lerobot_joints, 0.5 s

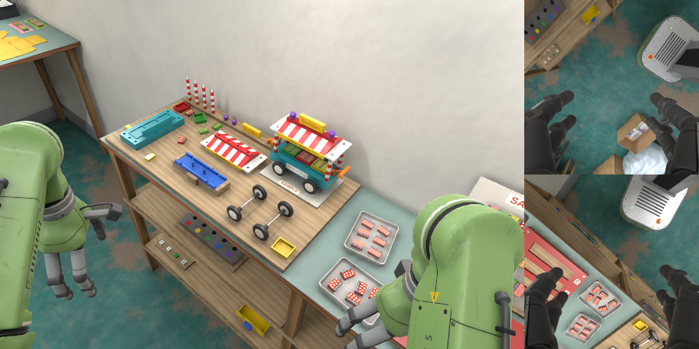R joints -3 -35 91 61 111 158 -1, 433 -180 206, 0 0 -100, -42 91 0, 124, tips 18 -70 147, 18 70 147, -18 70 147, -18 -70 147. L joints 24 -37 84 70 68 -158 74, 388 339 188, 0 2 -100, -87 -50 -1, 98, tips 18 57 147, 18 -57 147, -18 -57 147, -18 57 147. Torso joints 789. Base. Camera 171 -50 732, 69 22 -69, 34 -94 4
{"right_j1.pos": -2.7, "right_j2.pos": -35.2, "right_j3.pos": 91.0, "right_j4.pos": 60.8, "right_j5.pos": 111.5, "right_j6.pos": 157.9, "right_j7.pos": -0.9, "right_grip.pos": 98, "right_thumb_x.pos": 18.4, "right_thumb_y.pos": -70.3, "right_thumb_z.pos": 146.6, "right_index_x.pos": 18.4, "right_index_y.pos": 69.7, "right_index_z.pos": 146.6, "right_middle_x.pos": -18.4, "right_middle_y.pos": 69.7, "right_middle_z.pos": 146.6, "right_ring_x.pos": -18.4, "right_ring_y.pos": -69.7, "right_ring_z.pos": 146.6, "left_j1.pos": 24.1, "left_j2.pos": -36.8, "left_j3.pos": 83.9, "left_j4.pos": 69.9, "left_j5.pos": 68.2, "left_j6.pos": -158.4, "left_j7.pos": 74.4, "left_grip.pos": 78, "left_thumb_x.pos": 18.4, "left_thumb_y.pos": 57.1, "left_thumb_z.pos": 146.6, "left_index_x.pos": 18.4, "left_index_y.pos": -56.7, "left_index_z.pos": 146.8, "left_middle_x.pos": -18.4, "left_middle_y.pos": -56.7, "left_middle_z.pos": 146.8, "left_ring_x.pos": -18.4, "left_ring_y.pos": 56.7, "left_ring_z.pos": 146.8, "t1.pos": 789.5, "forward.pos": 0.0, "left.pos": 0.0, "turn_left.pos": 0.0}

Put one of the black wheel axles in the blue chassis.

{"right_j1.pos": -2.6, "right_j2.pos": -35.3, "right_j3.pos": 91.1, "right_j4.pos": 60.9, "right_j5.pos": 111.5, "right_j6.pos": 157.9, "right_j7.pos": -0.9, "right_grip.pos": 98, "right_thumb_x.pos": 18.4, "right_thumb_y.pos": -69.7, "right_thumb_z.pos": 146.5, "right_index_x.pos": 18.4, "right_index_y.pos": 70.1, "right_index_z.pos": 146.0, "right_middle_x.pos": -18.4, "right_middle_y.pos": 70.1, "right_middle_z.pos": 146.0, "right_ring_x.pos": -18.4, "right_ring_y.pos": -70.0, "right_ring_z.pos": 146.0, "left_j1.pos": 23.8, "left_j2.pos": -36.6, "left_j3.pos": 83.4, "left_j4.pos": 70.6, "left_j5.pos": 68.3, "left_j6.pos": -158.2, "left_j7.pos": 73.0, "left_grip.pos": 78, "left_thumb_x.pos": 18.4, "left_thumb_y.pos": 56.5, "left_thumb_z.pos": 147.3, "left_index_x.pos": 18.4, "left_index_y.pos": -57.1, "left_index_z.pos": 146.8, "left_middle_x.pos": -18.4, "left_middle_y.pos": -57.1, "left_middle_z.pos": 146.8, "left_ring_x.pos": -18.4, "left_ring_y.pos": 57.1, "left_ring_z.pos": 146.8, "t1.pos": 789.5, "forward.pos": 0.0, "left.pos": 0.0, "turn_left.pos": 0.0}
